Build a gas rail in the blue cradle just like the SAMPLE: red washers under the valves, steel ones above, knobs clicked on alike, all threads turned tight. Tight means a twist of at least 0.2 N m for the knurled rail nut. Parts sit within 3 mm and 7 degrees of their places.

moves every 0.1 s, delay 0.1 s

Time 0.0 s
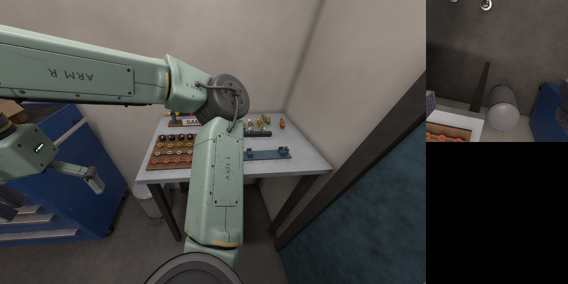C540 R429564284500600500405500470120e505535322

hold
B503498500
B512493500
B524486500
B535479500
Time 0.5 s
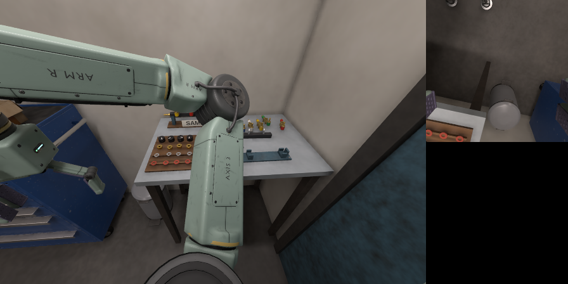C540 R429564284500600500405500470120e505535323

B544473500
B550470500
B554468500
B554468500
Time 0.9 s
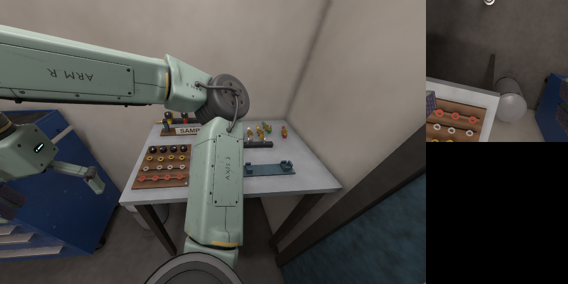C540 R429564284500600500405500470120e505535322

B551470500
B545473500
B536478500
B526484500
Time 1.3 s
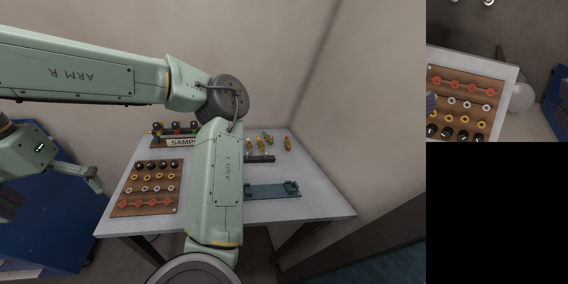C540 R429565284500600500405500470120e505535322

B514491499
hold
hold
hold
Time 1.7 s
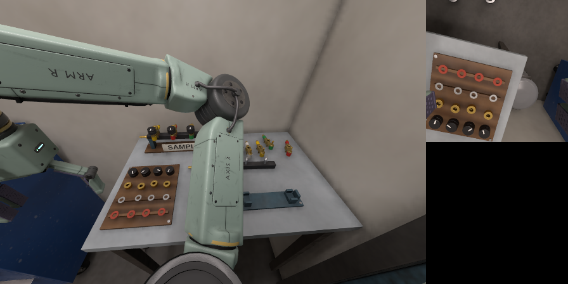C540 R429564284500600500405500470120e505535322

hold
hold
hold
R508502506500505500460
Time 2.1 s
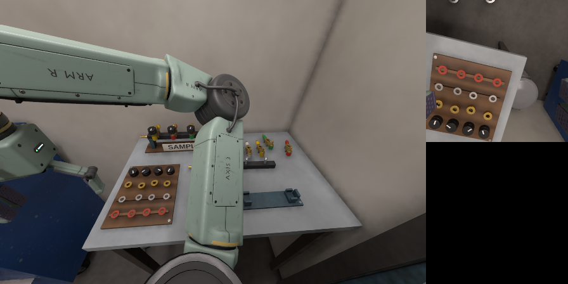C540 R429564284500600500405500470120e505535322

R518505512500510500460
R527508518500514500460
R532509522500517500460
R534509524500519500460
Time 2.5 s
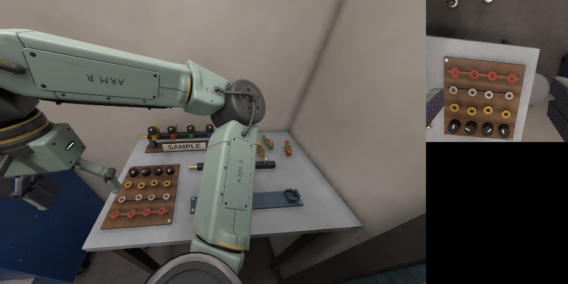C540 R439567291500600500401500489098e518539322

R535509524500520500460
R535510524500520499460e543511487
R535510524500519499460e541511484
R534509523500519499463e539512483
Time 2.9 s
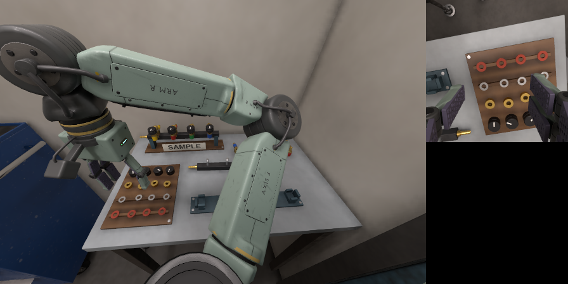C540 R454572301500600500402500518061e537545317

R534509523500519500500e540505475
R534510524500519500500e540499468
R535510524500519499500e536502470
R534509523501519499500e530503472
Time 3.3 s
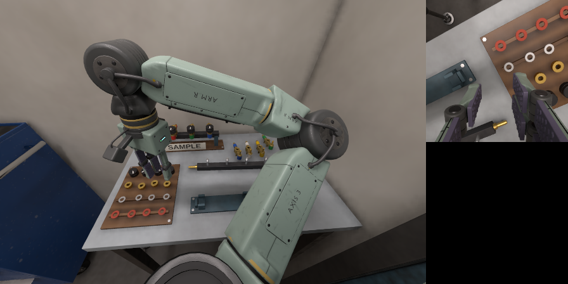C540 R467575310500600499409500542034e550546308

R534509524501519500500e529497465
R534509524500519500500e525497467
R535509524500519499500e520503475
R534510524500519499500e518508480
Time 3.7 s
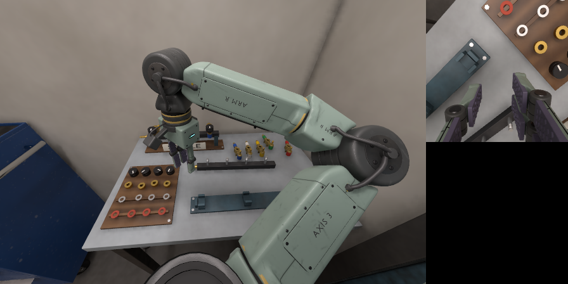C540 R484580322500600499428500569034e565547292

R534510524501519500500e515508481
R534509524501519500500
R534509523500519500500
R535510524500520499500
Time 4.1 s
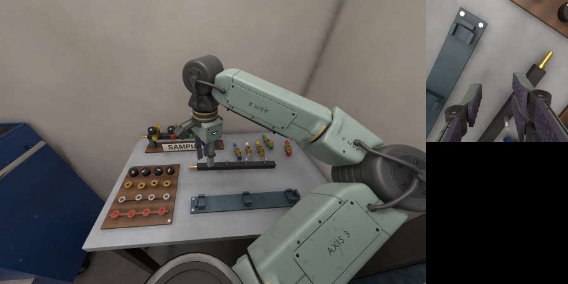C540 R499584332499600499450500587034e571551285

R534510523501519499500
R533509523501519499500
R534510524501519500500
R533510524500518500500
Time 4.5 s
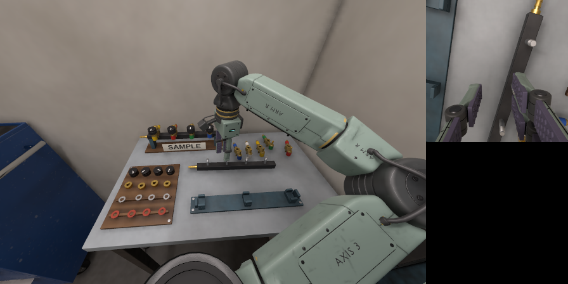C540 R514588342500600500477500597034e574553280

R532511522500518499500
R522513515501512499500
R512515509501506500500
R504510504
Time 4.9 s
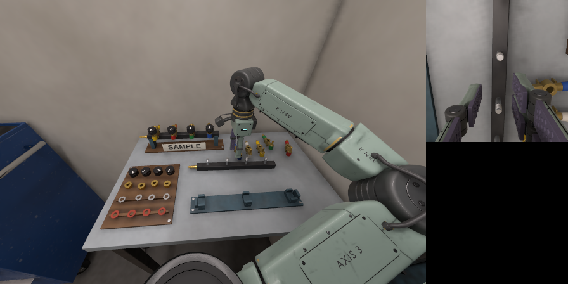C540 R524594349500600500496500600034e575556279

hold
R500500500500500499500
hold
R500502500
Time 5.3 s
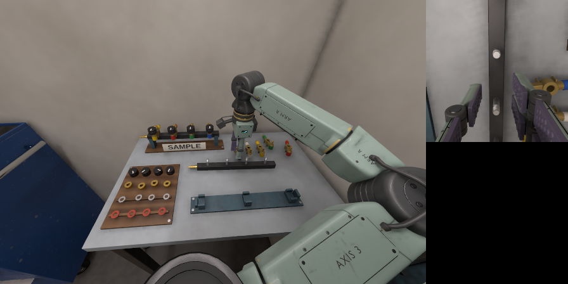C540 R524595350500600500496500600034e575556279

R500510499
R500520499
R500527500
R500530500
